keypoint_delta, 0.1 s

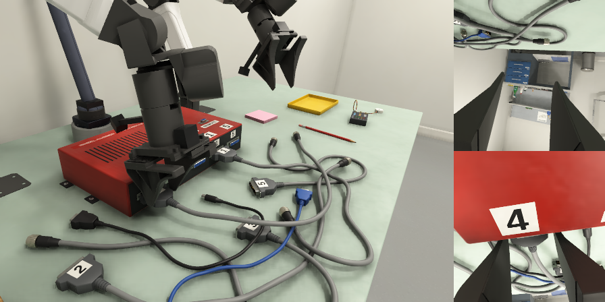R -95 290 421, 21 97 -15, 53 1 84, 51. L 145 179 749, 41 63 -66, 86 -2 51, 57. Camera 334, 2 44 90, 100 -5 0

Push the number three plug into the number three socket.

R499500500499499500499500500 L500500500496500497504500502
